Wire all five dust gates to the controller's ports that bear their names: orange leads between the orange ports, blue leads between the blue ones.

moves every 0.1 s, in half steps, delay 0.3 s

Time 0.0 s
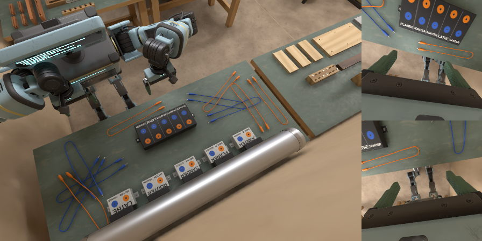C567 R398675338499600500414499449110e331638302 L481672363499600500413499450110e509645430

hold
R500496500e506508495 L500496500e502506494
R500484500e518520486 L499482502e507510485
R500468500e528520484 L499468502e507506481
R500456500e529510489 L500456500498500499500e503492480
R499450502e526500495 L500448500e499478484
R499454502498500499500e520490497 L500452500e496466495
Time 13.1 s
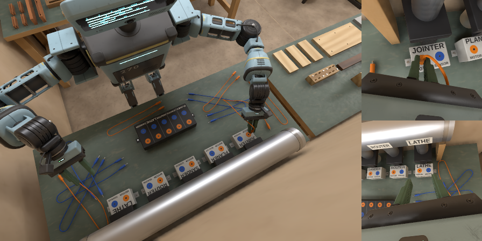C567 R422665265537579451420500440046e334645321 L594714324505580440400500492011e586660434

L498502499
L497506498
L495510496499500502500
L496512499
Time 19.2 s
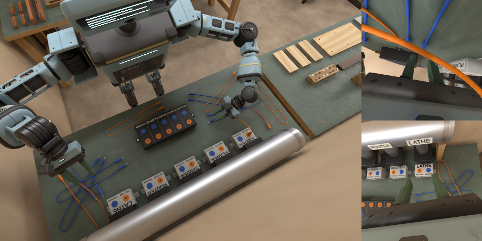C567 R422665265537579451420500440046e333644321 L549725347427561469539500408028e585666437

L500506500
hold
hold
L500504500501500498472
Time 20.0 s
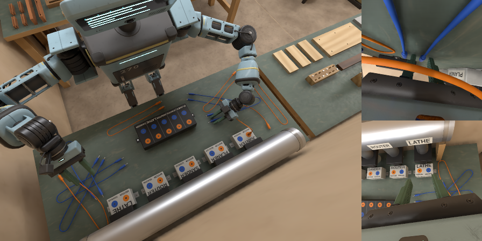C567 R422665265537579451420500440046e333644321 L548731347427561468540500408026e584669436

hold
hold
L500494500
L501482498
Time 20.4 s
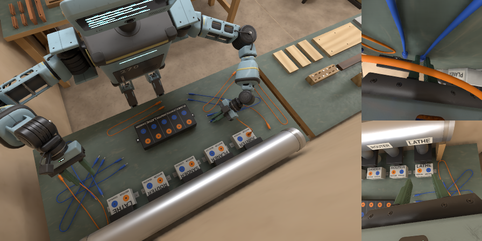C567 R422665265537579451420500440046e333644321 L548731347428561468540500408011e585669436

L500460497
L498446499498502499500e505474509
L497438490493504492500e506470505
L496440479485508483500e504472501
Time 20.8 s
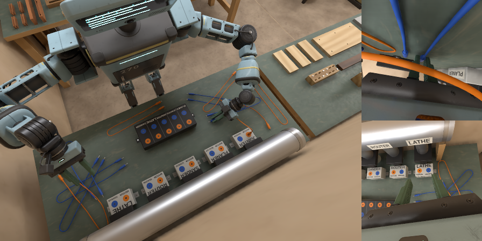C567 R422665265537579451420500440046e333644321 L549729347428562468540500408011e585668437

L491452463476516469500
L489468449467522454500
L486480439463528443500
L489484433462534435500
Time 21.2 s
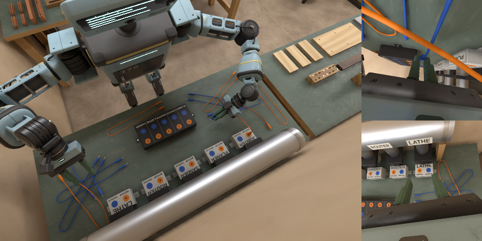C567 R422665265537579451420500440046e333644321 L548717345431564467537492407011e586662438

L490488431464538432500
L493490431468538430500e491476433
L495490431474540429500
L495488431477540429500
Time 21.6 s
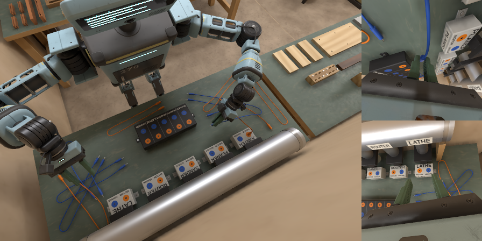C567 R422665265537579451420500440046e333644321 L545712332453579460507458409011e586659430

L494488432482540428500
L495490435486540426500
L496492436491540427500e466474420
L497496442495536431500e462474425
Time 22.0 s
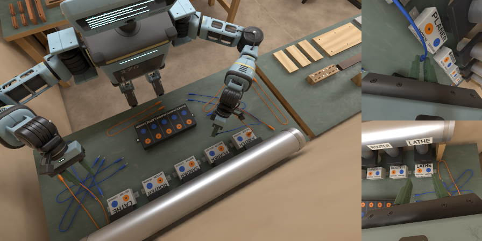C567 R422665265537579451420500440046e333644321 L544709317484586452456451425011e583654414

L498502453498528443500e463484436
L496512466500520457500e471494455
L499516482501512476500
L499514492500504490500
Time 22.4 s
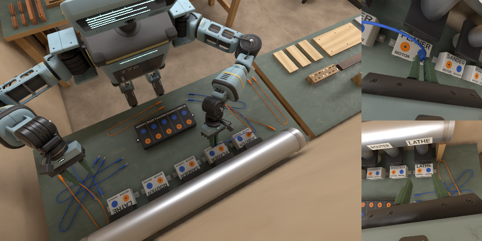C567 R422665265537579451420500440046e334644321 L543708304516583446418481447011e576649397

L501512498
L500504500500500500500
hold
hold
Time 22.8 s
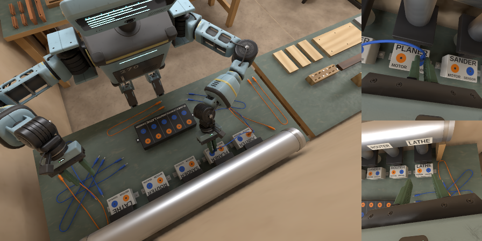C567 R422665265537579451420500440046e333644321 L542711299528578444411500455011e571649390

L499506502
L500512503
L500518503
L500518503
L500518500
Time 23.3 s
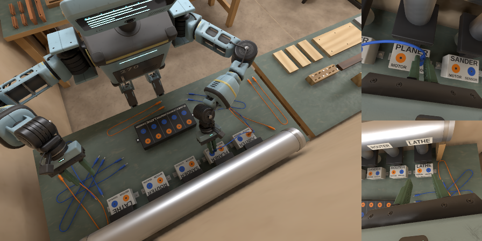C567 R422665265537579451420500440046e333644321 L542712299528578444411500455011e571650390

L500516500
L500512500
L499510502
L499510502
